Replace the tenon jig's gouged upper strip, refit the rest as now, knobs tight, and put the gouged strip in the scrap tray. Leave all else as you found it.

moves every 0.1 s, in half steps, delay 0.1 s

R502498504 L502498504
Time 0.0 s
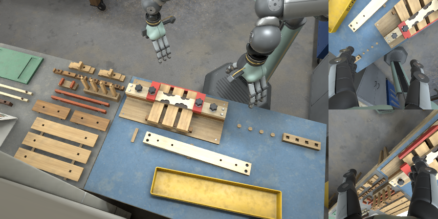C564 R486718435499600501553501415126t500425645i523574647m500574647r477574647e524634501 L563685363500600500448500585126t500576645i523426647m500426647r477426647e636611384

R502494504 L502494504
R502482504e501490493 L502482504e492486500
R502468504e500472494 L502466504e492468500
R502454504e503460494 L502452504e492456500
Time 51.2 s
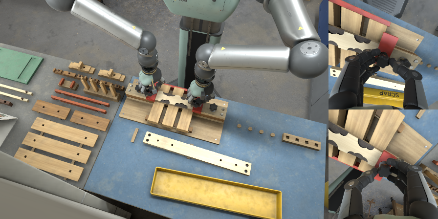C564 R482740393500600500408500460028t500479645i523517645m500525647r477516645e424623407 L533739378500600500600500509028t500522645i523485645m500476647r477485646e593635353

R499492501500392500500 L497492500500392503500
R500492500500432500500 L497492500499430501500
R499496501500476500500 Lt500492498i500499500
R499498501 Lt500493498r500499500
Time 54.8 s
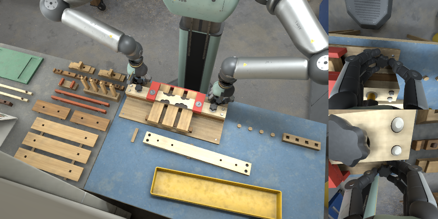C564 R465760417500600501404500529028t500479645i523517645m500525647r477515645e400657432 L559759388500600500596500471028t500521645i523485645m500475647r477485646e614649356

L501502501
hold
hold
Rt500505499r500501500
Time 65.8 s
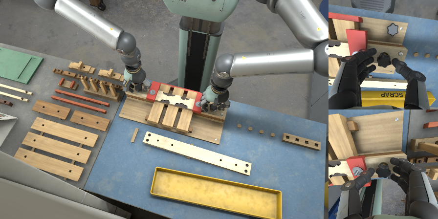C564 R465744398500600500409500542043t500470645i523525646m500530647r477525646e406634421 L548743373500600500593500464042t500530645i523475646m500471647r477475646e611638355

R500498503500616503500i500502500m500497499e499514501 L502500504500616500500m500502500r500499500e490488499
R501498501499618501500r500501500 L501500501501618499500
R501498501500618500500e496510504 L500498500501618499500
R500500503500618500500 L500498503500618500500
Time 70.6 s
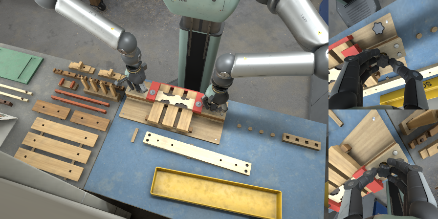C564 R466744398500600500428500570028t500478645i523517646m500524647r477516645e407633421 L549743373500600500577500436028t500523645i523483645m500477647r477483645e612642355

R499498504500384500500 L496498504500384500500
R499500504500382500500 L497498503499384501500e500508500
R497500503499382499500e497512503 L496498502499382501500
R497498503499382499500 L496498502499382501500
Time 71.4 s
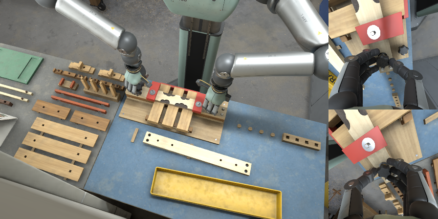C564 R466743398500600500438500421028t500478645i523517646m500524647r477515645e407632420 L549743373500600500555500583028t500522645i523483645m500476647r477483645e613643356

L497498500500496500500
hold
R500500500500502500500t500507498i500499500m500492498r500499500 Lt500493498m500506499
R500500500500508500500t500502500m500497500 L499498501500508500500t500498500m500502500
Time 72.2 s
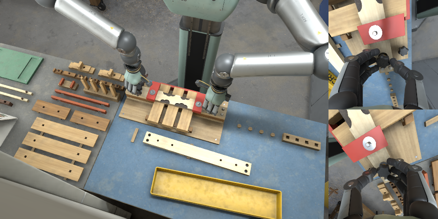C564 R465743398500600500436500424031t500476645i523517646m500525647r477516645e407632421 L548743373500600500558500581031t500525645i523483645m500475647r477483645e612643355

R501498501501594501500t500497500i500504500m500503500r500504500 L501500501500594500500t500502499i500496500m500497500r500496500
R501500501499614501500t500495500i500508501m500505500r500508501 L501498501500612500500t500504499i500495500m500496500r500495500e494490500
R501500501499616501500t500495499m500503500r500509501e499512501 L500498500500616500500t500504499i500496500m500497500r500496500
R500498503500618500500t500498500i500506501m500501500 L501498501500618500500m500499500
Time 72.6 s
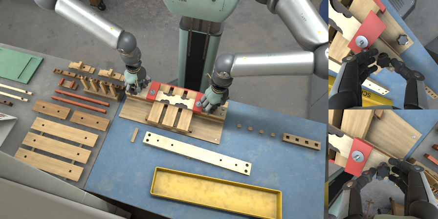C564 R465744398500600500402500482038t500473645i523522646m500528647r477521646e406634421 L548743373500600500597500526037t500527645i523479645m500473647r477479645e612642355

R500498503500616500500m500498499 L501498501500616500500t500501500
R502500504501618501500m500498500r500502500e499508499 L502500504500618497500i500497500r500497500e491490498
R501498501501616501500 L500498503499616499500i500497501r500497501
R501498501500618500500i500501500r500501500 L501500501500618500500i500496501r500496501e492486500
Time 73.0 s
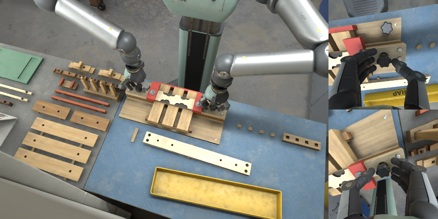C564 R465743398500600500423500564038t500471645i523526647m500527647r477526646e405636422 L548743373500600500581500442039t500529644i523477645m500472647r477477645e611639355

R500500503500618500500 L501500501501616499500m500501499
R500498503501616501500e500510500 L500498503501616499500
R501498501501618501500 L500498503500618500500
R501500501501618501500 L501498501500618500500e493484499
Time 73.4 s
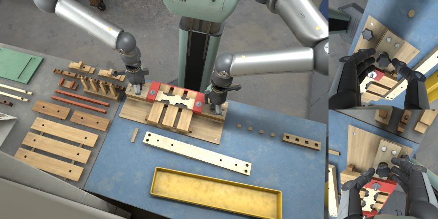C564 R465743398500600500500500600038t500471645i523527647m500527647r477527646e405639423 L548743373500600500508500400038t500529644i523474646m500473646r477474646e610637355

R500500503500618503500 L501498501500618500500
R501498501499616501500 L500498503500616500500
R500498503500616500500e497508503 L503500503499616499500e492488500
R500498503500618500500 L501498501499618499500
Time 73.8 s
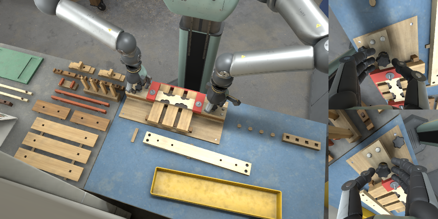C564 R466744398500600500578500563038t500471645i523527647m500527647r477527646e404641423 L548743373500600500428500431038t500529644i523474646m500473646r477474646e609634355

R501498501501616501500 L499498501501616499500
R501498501501618501500e499508499 L500498503501618499500e489486501
R501498501500618500500e500496500 L501500501500618500500
R501498501500618500500e504486496 L501500501500618500500e497488500
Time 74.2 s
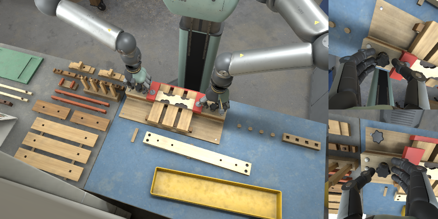C564 R465743398500600500598500480038t500471645i523527647m500527647r477527646e404643424 L548743373500600500401500512038t500529644i523474646m500473646r477474646e607631355

R501498501500616500500 L501498501500616500500
R500500503501618501500e501504499 L502498504501616499500e506510500
R500498503501616501500 L500498503501616499500
R501500501501616501500 L501500501500618500500
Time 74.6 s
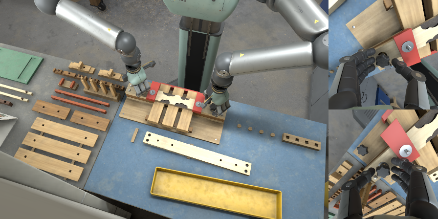C564 R465743398500600500548500412038t500471645i523527647m500527647r477527646e404642424 L548743373500600500445500583038t500529644i523474646m500473646r477474646e607630355

R501500501499610501500e497510500 L500498500500610500500
R500498503499568501500 L500498503500568500500
R502498504500524500500
hold
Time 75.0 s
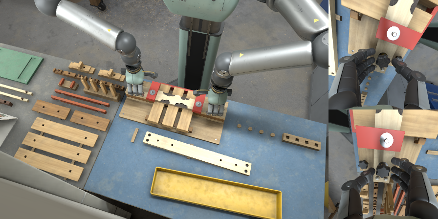C564 R465743398500600500486500401038t500471645i523527647m500527647r477527646e404644424 L548743373500600500505500600038t500529644i523474646m500473646r477474646e606628355

hold
hold
hold
R500498503500494500500t500504500i500496500m500496500r500497500 L501498501500494500500t500497500i500503500m500503500r500503500
R500498503500488500500t500506500i500495500m500494500r500495500 L501498501500488500500t500496500i500504500m500504500r500504500
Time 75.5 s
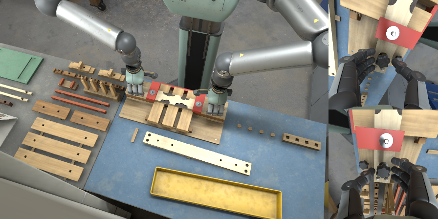C564 R466743398500600500487500401038t500472645i523527647m500527647r477527646e404644424 L548743373500600500505500600038t500529644i523474646m500473646r477474646e606629355

R501498501500488500500i500495500 L500500503500488500500i500504500
R501498501500490500500t500505500i500495500m500495500r500495500 L500500503500490500500t500496500i500504500m500504500r500504500
R501498501500492500500t500502499i500499500m500498499r500501500 L501498501500492500500t500496500i500504500m500499500r500504500
R500500503500486500500t500506498i500499499m500496498r500499499 L501498501500486500500
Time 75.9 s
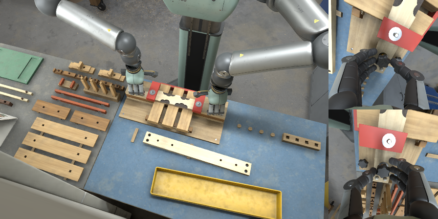C564 R466743398500600500495500400030t500476646i523521647m500523647r477521646e404644424 L548743373500600500496500600031t500525644i523478646m500476646r477478646e606629355

R500500503500448500500t500509497i500498499m500495498r500498499 L500500503499448501500t500499500i500499500m500501500r500499500
R501498501499406499500t500511497i500497499m500493498r500496499e503488497 L500500503499406501500t500496499i500501500m500504500r500501500e503510500
R501498501499388499500t500509497 L501498501500388500500t500493498i500502499m500506499r500502499
R501498499499384499500t500509497i500497499m500492498 L501498501500386500500t500492498i500504499r500503499
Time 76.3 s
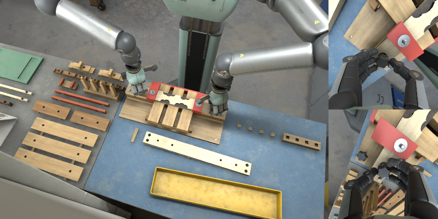C564 R465743398500600500542500409029t500477645i523519646m500524647r477520645e404643424 L548743373500600500450500587030t500523644i523479646m500475647r477479646e607630355

R503498500499384499500e504492496 L501498501499384501500t500492497i500504499m500507498r500504499
R503498500499384499500 L501498501499384501500m500508498
R503498500500382500500m500491498e507486493 L503498503500384500500t500493498i500502500e504508498
R504498501500382500500 L503498503500382500500t500493498m500509498
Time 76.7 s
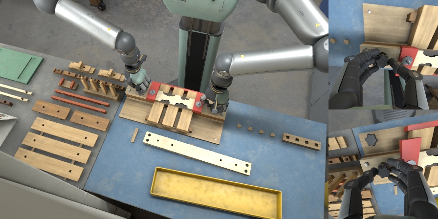C564 R465744398500600500597500474028t500478645i523517645m500524647r477519645e404641424 L548743373500600500402500518028t500521644i523483645m500475647r477483645e609634355

R504498501499384499500 L503498503500384500500i500501500r500501500
R503498503499384499500e505488494 L503498505499384501500i500501500e504514501
R503498503499384499500 L502498507499384501500t500492498r500501500
R503498503499382499500 L500498506500382503500
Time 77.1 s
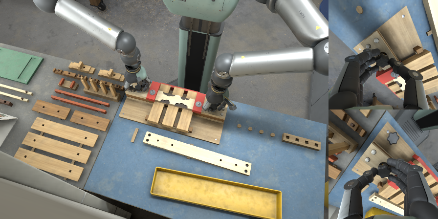C564 R465743398500600500582500558028t500478645i523517645m500524647r477518645e405638423 L548743373500600500423500436028t500522644i523484645m500476647r477484645e610636355

R503498503499382499500e505490494 L500498506501384501500e504508501
R502498504500384500500 L500498506500384500500
R502498504500384500500 L499498507499384501500
R502498504499384499500e503486497 L497498506499384501500
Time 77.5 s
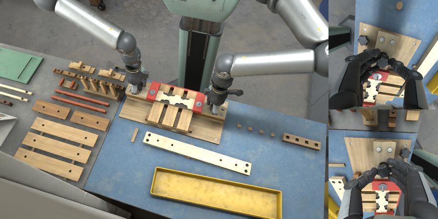C564 R465743398500600500508500600028t500478645i523517645m500524647r477518645e406636422 L549743373500600500500500400028t500522645i523485645m500476647r477485645e611638355

R502498504499382499500 L497498506501384501500
R500498506499382499500 L497498506500384503500e499508501
R499498504500384500500 L496498504499382501500m500507498
R499498504500384500500e509488492 L496498504500384500500e493490496
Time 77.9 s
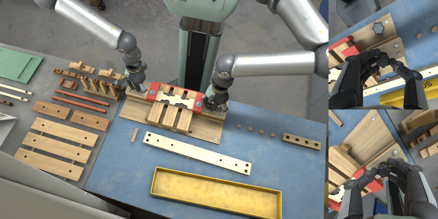C564 R466743398500600500428500570028t500478645i523517645m500524647r477518645e407633421 L549743373500600500577500436028t500523645i523485645m500476647r477485645e612641355

R499498504499382499500 L496498504500384503500e493484499
R499498504499382499500e497510503 L496498504499382501500
R497498503499384499500 L496498504499382501500
R499498501500384500500 L496498502499384501500
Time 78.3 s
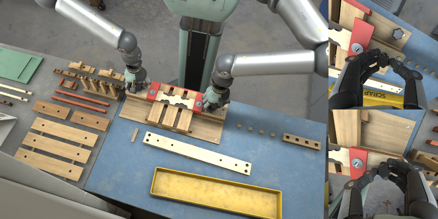C564 R466743398500600500401500490028t500478645i523517645m500524647r477518645e407632421 L549743373500600500598500518028t500522645i523485645m500476647r477485645e612640355

R499498501500382500500 L496498502500384503500e504506501
R499498501499390499500 L496498502500392503500
R499498501499434499500 L497498500500432500500
R499498501500476500500
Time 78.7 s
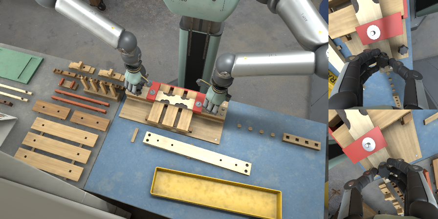C564 R466743398500600500439500421028t500478645i523517645m500524647r477518645e407632421 L549742373500600500556500583028t500522645i523485645m500476647r477485645e613642356

hold
L497498500499500501500
hold
hold
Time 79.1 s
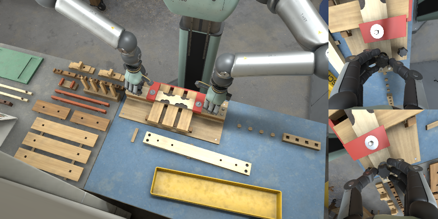C564 R466743398500600500442500418028t500478645i523517645m500524647r477518645e408631420 L549742373500600500551500586028t500522645i523485645m500476647r477485645e613642355

R500498500500506500500t500506498m500493498r500499500 L497498500500508500500t500493498m500506499
R500498500500512500500t500502499m500498499 L497498500500514500500t500498500m500502500
R500498500500512500500t500499500m500501500r500501500 L497498500500514500500t500501500m500499500
R500498500500518500500i500501500 L497498500499518501500i500499500r500499500
